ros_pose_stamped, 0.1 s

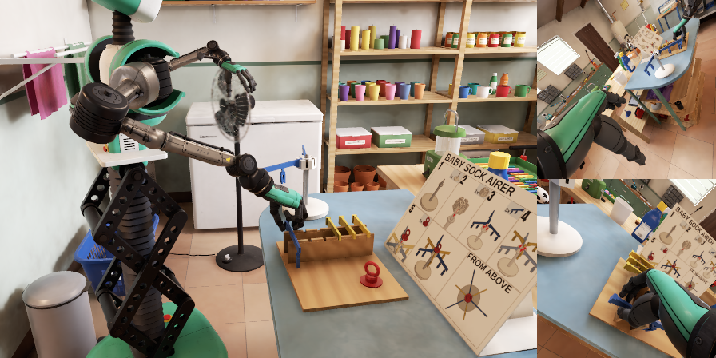R 255 -517 79, 11 2 -99, 93 -36 10, 16, tips 15 31 125, 24 62 126, 6 62 126, -9 40 66, -21 39 59. L 495 222 306, 8 -25 -97, -33 91 -26, 96, tips 15 12 123, 21 -106 124, 4 -106 125, -13 -107 122, -28 -104 102. Base. Camera -303 -1360 585, 48 81 -35, 86 -51 -1
right_pose: {position: {x: 0.2549, y: -0.5174, z: 0.0788}, orientation: {x: 0.822, y: 0.567, z: 0.053, w: 0.024}}
right_gripper: {position: 0.0163}
right_thumb: {thumb_x: 0.0146, thumb_y: 0.0310, thumb_z: 0.1245}
right_index: {index_x: 0.0242, index_y: 0.0623, index_z: 0.1259}
right_middle: {middle_x: 0.0062, middle_y: 0.0624, middle_z: 0.1258}
right_ring: {ring_x: -0.0094, ring_y: 0.0396, ring_z: 0.0657}
right_little: {little_x: -0.0213, little_y: 0.0389, little_z: 0.0595}
left_pose: {position: {x: 0.4946, y: 0.2219, z: 0.3056}, orientation: {x: -0.171, y: 0.977, z: -0.129, w: 0.018}}
left_gripper: {position: 0.0960}
left_thumb: {thumb_x: 0.0150, thumb_y: 0.0120, thumb_z: 0.1231}
left_index: {index_x: 0.0211, index_y: -0.1057, index_z: 0.1242}
left_middle: {middle_x: 0.0040, middle_y: -0.1062, middle_z: 0.1253}
left_ring: {ring_x: -0.0125, ring_y: -0.1069, ring_z: 0.1215}
left_little: {little_x: -0.0281, little_y: -0.1044, little_z: 0.1022}
base: {forward: 0.0000, left: 0.0000, turn_left: 0.000}

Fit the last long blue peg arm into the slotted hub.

right_pose: {position: {x: 0.2544, y: -0.5178, z: 0.0787}, orientation: {x: 0.822, y: 0.566, z: 0.053, w: 0.024}}
right_gripper: {position: 0.0143}
right_thumb: {thumb_x: 0.0147, thumb_y: 0.0320, thumb_z: 0.1245}
right_index: {index_x: 0.0232, index_y: 0.0603, index_z: 0.1259}
right_middle: {middle_x: 0.0062, middle_y: 0.0604, middle_z: 0.1258}
right_ring: {ring_x: -0.0095, ring_y: 0.0397, ring_z: 0.0654}
right_little: {little_x: -0.0211, little_y: 0.0389, little_z: 0.0595}
left_pose: {position: {x: 0.4946, y: 0.2220, z: 0.3056}, orientation: {x: -0.171, y: 0.977, z: -0.129, w: 0.018}}
base: {forward: 0.0000, left: 0.0002, turn_left: 0.000}
